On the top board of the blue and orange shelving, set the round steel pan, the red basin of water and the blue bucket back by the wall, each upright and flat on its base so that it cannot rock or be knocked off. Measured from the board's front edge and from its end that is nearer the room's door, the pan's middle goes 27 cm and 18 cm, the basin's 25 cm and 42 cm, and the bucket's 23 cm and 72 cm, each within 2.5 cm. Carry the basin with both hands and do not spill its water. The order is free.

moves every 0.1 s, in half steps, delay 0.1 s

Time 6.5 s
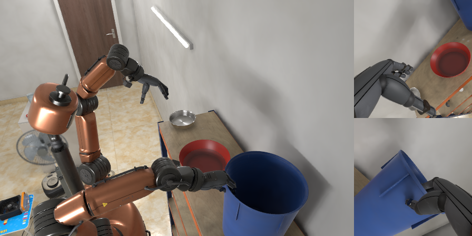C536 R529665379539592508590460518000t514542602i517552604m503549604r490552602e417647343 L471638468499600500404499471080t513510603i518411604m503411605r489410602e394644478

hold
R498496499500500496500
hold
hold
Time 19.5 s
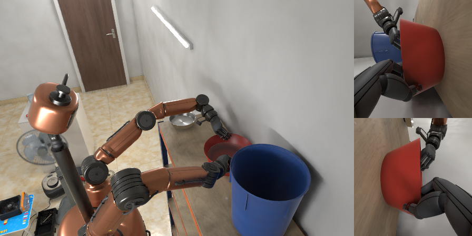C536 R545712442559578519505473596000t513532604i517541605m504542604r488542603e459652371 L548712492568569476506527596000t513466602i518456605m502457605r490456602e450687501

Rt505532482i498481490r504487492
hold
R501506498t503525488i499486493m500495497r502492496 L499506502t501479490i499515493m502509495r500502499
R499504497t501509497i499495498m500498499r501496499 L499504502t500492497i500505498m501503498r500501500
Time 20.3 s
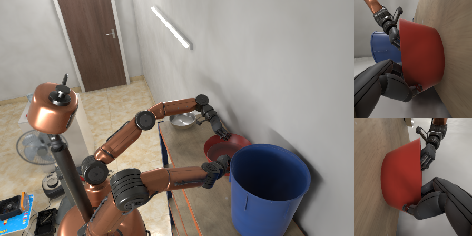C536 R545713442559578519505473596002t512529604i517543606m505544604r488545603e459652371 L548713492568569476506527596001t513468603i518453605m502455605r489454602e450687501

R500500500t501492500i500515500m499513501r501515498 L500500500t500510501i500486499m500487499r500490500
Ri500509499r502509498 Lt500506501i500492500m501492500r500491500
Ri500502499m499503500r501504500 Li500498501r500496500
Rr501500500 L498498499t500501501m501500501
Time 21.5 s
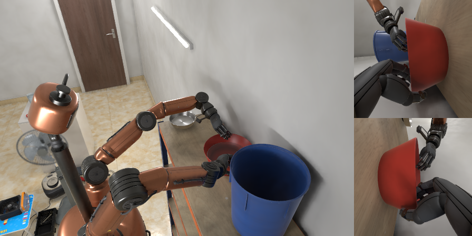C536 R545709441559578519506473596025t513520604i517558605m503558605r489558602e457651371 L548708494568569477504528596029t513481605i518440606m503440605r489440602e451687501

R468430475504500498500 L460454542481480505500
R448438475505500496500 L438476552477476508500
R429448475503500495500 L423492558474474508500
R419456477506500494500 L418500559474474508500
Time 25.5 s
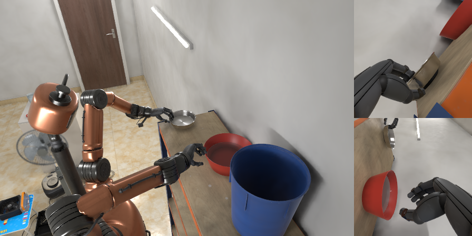C536 R514682429566571525502465594025t513520604i517558605m503558605r489558602e426647344 L476722546573568495432573506016t513475605i518447606m503447606r489445602e394658507

Lt500496500i500506500m500506500r500499500
Lt500496500i500505500m500506500
Lt500495500i500501499m500506499
Lt500495500
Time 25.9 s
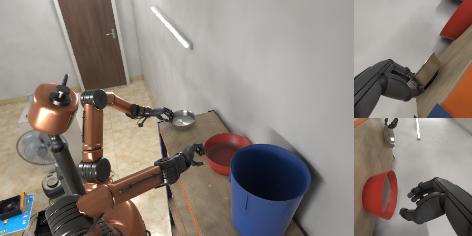C536 R514682429566571525502465593025t513520604i517558605m503558605r489558602e426647344 L477722546573568495432573506005t513470605i518452607m503454606r489445603e394658507

Lt500499500i499504499m500502499r500501500
Lt501487494i499513496m501506496r500503499
Lt503474486i498520492m501510494r501505498
Lt505466479i498522488m501512493r501506498
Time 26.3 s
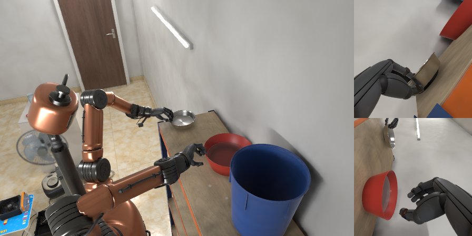C536 R514682429566571525502465593025t513520604i517558605m503558605r489558602e426647344 L476722546573568495432573506000t513468605i518454606m503455606r489446602e394658507

Li498520489
L500492500r500503499
L500484500t504469481m500511494r500503499
L498472499
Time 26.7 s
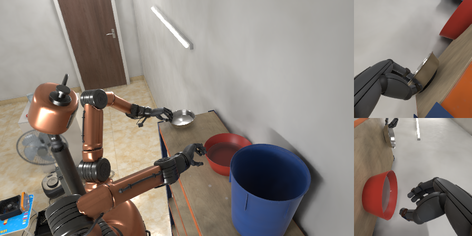C536 R514682429566571525502465594025t513520604i517558605m503558605r489558602e426647344 L476722546572569495431573506000t513466604i517456605m505457605r490449601e394658506

L499464497
L499466497
L498476499
L498486499499500497500
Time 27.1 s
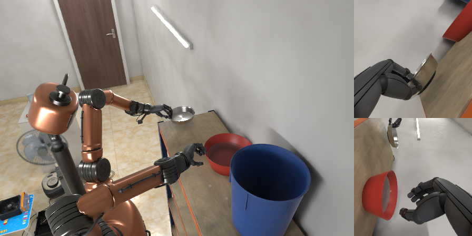C536 R514682429566571525502465594025t513520604i517558605m503558605r489558602e426647344 L476716546572569495431573506000t513466604i517456605m502457605r490451601e393656503

L500494500
hold
hold
L507496495
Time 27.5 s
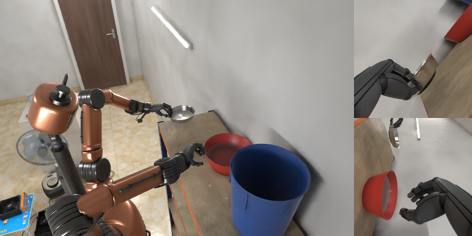C536 R514682429566571525502465594025t513520604i517558605m503558605r489558602e426647344 L476715546573568494432573505000t513466604i517456605m502457605r490451601e393656503

L519496490
L539496481501502498500
L557496473
L570494466499502497500
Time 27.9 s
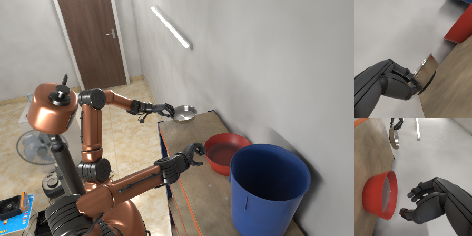C536 R514682429566571525502465594025t513520604i517558605m503558605r489558602e426647344 L481714544573568494432573506000t513466604i517456605m502458605r490451601e394656503

L575494465498502499500
L578496464
L576496463501502498500
L576498463
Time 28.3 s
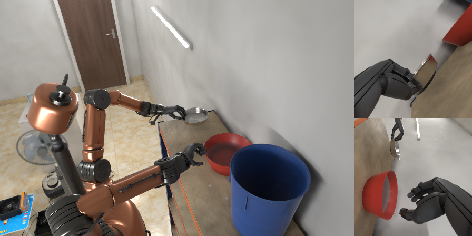C536 R514682429566571525502465594025t513520604i517558605m503558605r489558602e426647344 L497714537572569493432573507000t513466604i517456605m502458605r490451601e399657505

L575500465501502498500
L569508468
L557514473499502497500
L532524484
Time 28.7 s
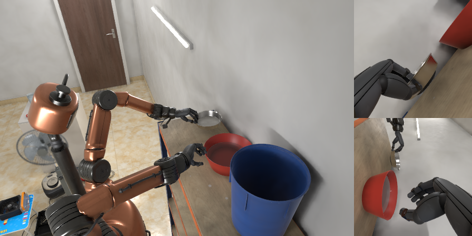C536 R514682429566571525502465594025t513520604i517558605m503558605r489558602e426647344 L514715530572569492432573508000t513466604i517456605m502458605r490451601e407661508

L510532494
L498528499
L496516500
hold
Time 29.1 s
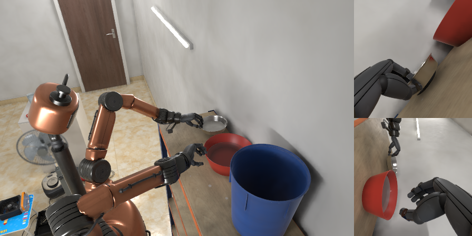C536 R514682429566571525502465594025t513520604i517558605m503558605r489558602e426647344 L518721527573568491432573508000t513466604i517456605m502458605r490451601e411665511

hold
hold
hold
hold
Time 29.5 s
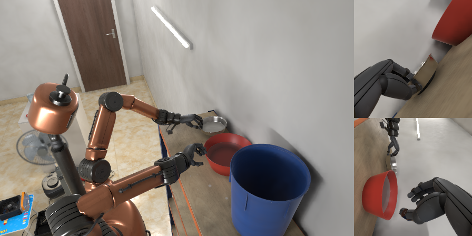C536 R514682429566571525502465594025t513520604i517558605m503558605r489558602e426647344 L518722527573568491432573508000t513466603i517456605m502458605r490451601e411665511

hold
Lt503468481m502510495
hold
hold
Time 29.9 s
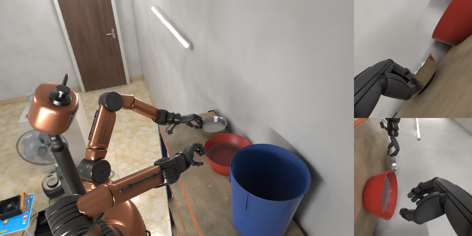C536 R514682429566571525502465594025t513520604i517558605m503558605r489558602e426647344 L518722527573568491432573508000t513466604i517456605m502458605r490451601e411665511

L498496499500500500500t501483492i500511495m501505497
Lt501500500i500501500m501500500r501500500
L498496499t500502500i500498500m500498500r500498500
Lt500503500i500496500m500496500r500496500
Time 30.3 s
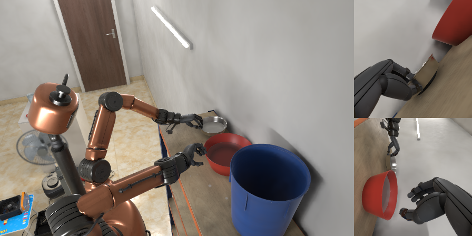C536 R514682429566571525502465594025t513520604i517558605m503558605r489558602e426647344 L518722527572569491432573508000t513468604i517455605m502457605r490451601e411665511

L497498501t500509500i500489500m499485501r500492500
Lt500512500i500487499m500488500r500493501
Lt500508500i500492499m501491499
L500498500t500503500i500497500m501497499r500499501
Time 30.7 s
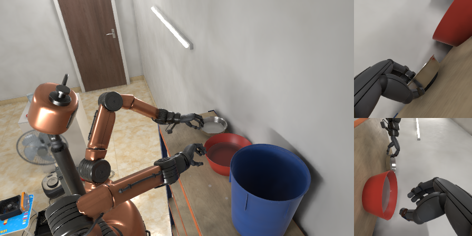C536 R514682429566571525502465594025t513520604i517558605m503558605r489558602e426647344 L518721527573568491432573508018t513476604i517445605m502446606r490443601e411665511

L496488500
L491474500
L484450500
L473426499501500503500
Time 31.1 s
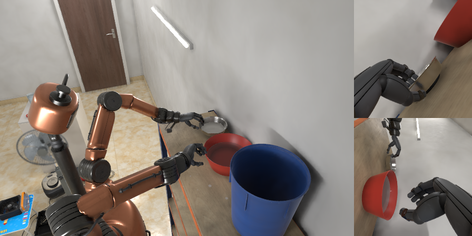C536 R514682429566571525502465594025t513520604i517558605m503558605r489558602e426647344 L517719528573568491432573508025t513480604i517442605m503443605r490442602e410663510

L453422489499500506500m501500500
L433434480497500510500
L419446472495500513500
L415454468495500513500
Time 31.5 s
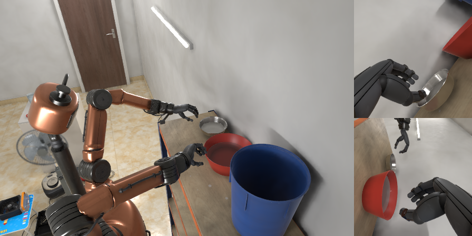C536 R514682429566571525502465594025t513520604i517558605m503558605r489558602e426647344 L508704526570571491429570507024t513479604i517442605m503443605r490442602e400654500

L421460469497500514500
L433466473498500512500
L451476481498500508500
L470486488497500505500
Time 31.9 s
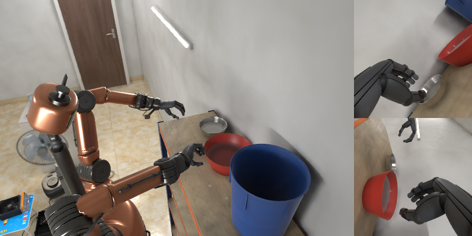C536 R514682429566571525502465593025t513520604i517558605m503558605r489558602e426647344 L490695519563577489423564505024t513479604i517442605m504443605r490442602e388646485

L487494495
hold
hold
hold
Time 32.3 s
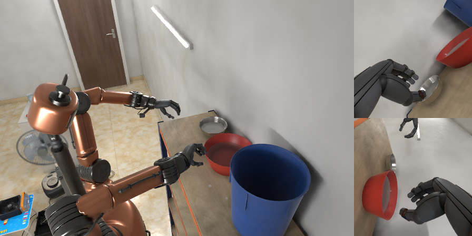C536 R514682429566571525502465594025t513520604i517558605m503558605r489558602e426647344 L486693518561578488422562504024t513479604i517442605m504443605r490442602e385645481

hold
hold
hold
hold
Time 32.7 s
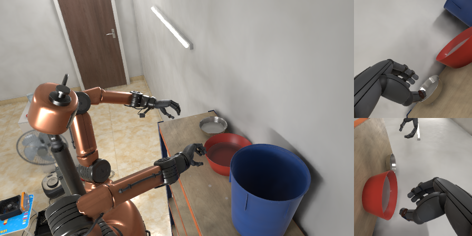C536 R514682429566571525502465593025t513520604i517558605m503558605r489558602e426647344 L486693518561578488422562504024t513479604i517442605m504443605r490442602e385645481

hold
hold
hold
hold
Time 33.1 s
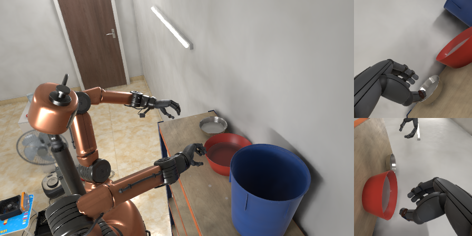C536 R514682429566571525502465594025t513520604i517558605m503558605r489558602e426647344 L486693518561578488422562504024t513479604i517442605m504443605r490442602e385645481

hold
hold
hold
hold
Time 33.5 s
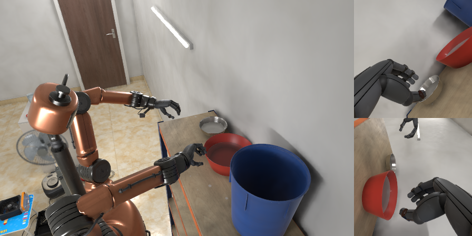C536 R514682429566571525502465593025t513520604i517558605m503558605r489558602e426647344 L486693518561578488422562504024t513479604i517442605m504443605r490442602e385645481

hold
hold
hold
hold
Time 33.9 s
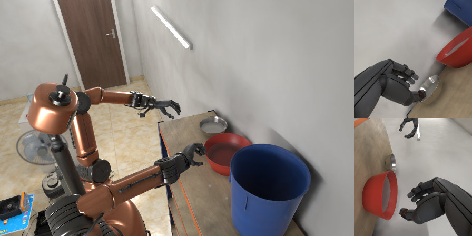C536 R514682429566571525502465594025t513520604i517558605m503558605r489558602e426647344 L486693518561578488422562504024t513479604i517442605m504443605r490442602e385645481

done
